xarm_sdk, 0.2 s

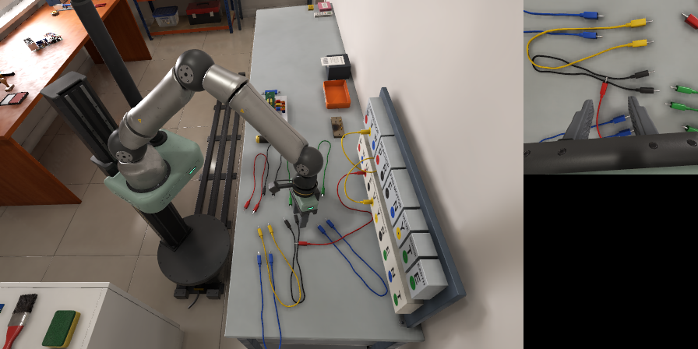R 610 106 928, 0 -19 -98, -72 68 -13, 46. Base. Camera 809 -284 1710, -39 48 -79, 84 53 -10
arm.set_servo_cartesian([609.7, 105.7, 928.2, -172.4, -8.0, -134.4])
arm.set_gripper_position(354)
base.move(0.0, 0.0, 0.0)

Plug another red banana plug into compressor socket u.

arm.set_servo_cartesian([618.3, 97.0, 921.2, -174.8, -11.7, -146.7])
base.move(0.0, 0.1, 0.0)
